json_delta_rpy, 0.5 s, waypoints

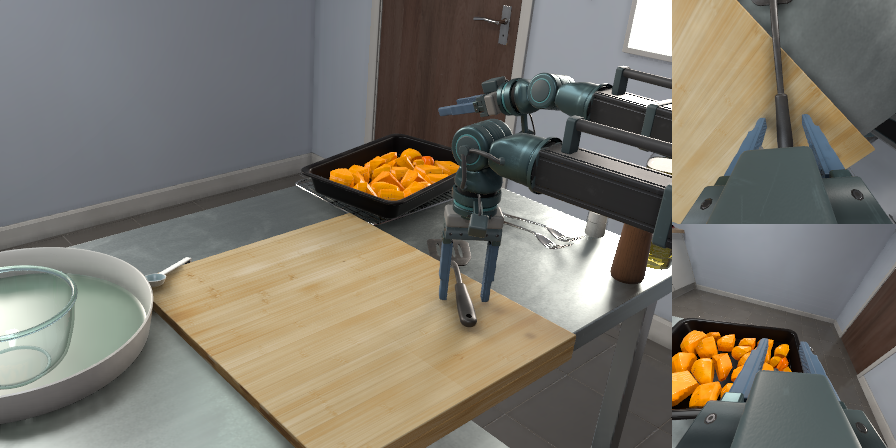R 577 -767 191, 66 -67 -35, -67 -73 15, 46. L 567 -293 37, 0 0 -100, -100 -6 1, 52. Camera 686 668 599, 8 -90 -43, -99 -10 3

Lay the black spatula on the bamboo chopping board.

{"right": {"position": {"x": 0.0, "y": -0.1, "z": -0.1}}, "left": {"position": {"x": 0.1, "y": 0.2, "z": 0.3}, "rotation": {"roll": 0.1, "pitch": 0.1, "yaw": 0.0}, "grip": 0.00}}
